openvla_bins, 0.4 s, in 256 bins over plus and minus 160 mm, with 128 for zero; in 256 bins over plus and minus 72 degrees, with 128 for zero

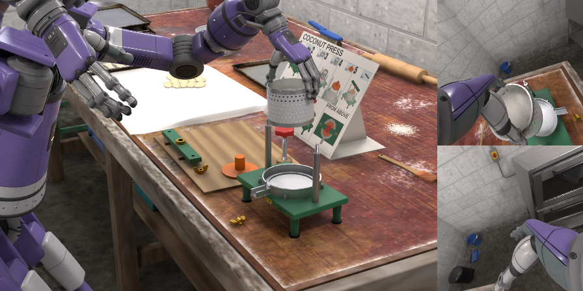R -142 -103 1132, 75 43 51, 11 68 -73, 96, tips 15 -12 123, 21 106 124, 4 106 125, -13 107 122. L 167 -134 1724, -1 90 43, -76 -29 58, 96, tips 16 13 122, 21 -108 121, 4 -107 126, -13 -102 122. Base. Camera 1678, -3 -92 -40

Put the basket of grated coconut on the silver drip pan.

128 128 128 128 128 128 255 128 128 128 128 128 128 128 128 128 128 128 128 131 171 124 128 128 128 242 128 128 128 128 128 128 128 128 128 128 128 128 128 128 128
